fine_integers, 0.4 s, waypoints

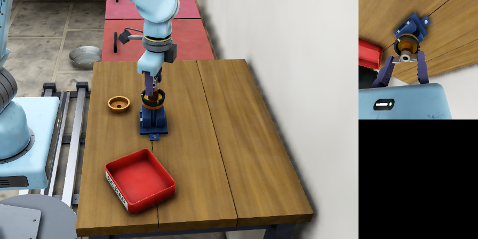R 481 -29 125, 0 0 -100, 38 93 0, 51. Camera 431 -836 666, 10 76 -64, 99 -10 4
48106,-2889,12498,-6079,-30800,73,5064

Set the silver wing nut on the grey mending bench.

46586,-2794,12703,2054,-31286,-99,4093
